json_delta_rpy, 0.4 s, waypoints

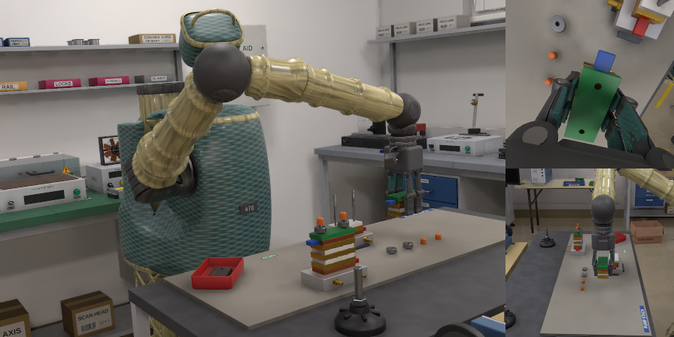R 600 177 86, 0 1 -100, -100 8 1, 40. Camera 1482 -972 410, -78 61 -15, 62 78 -6

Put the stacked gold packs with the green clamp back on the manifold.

{"arm": {"position": {"x": -17.3, "y": -44.9, "z": 105.4}, "rotation": {"roll": 0.0, "pitch": -0.1, "yaw": 0.1}, "grip": 0.27}}
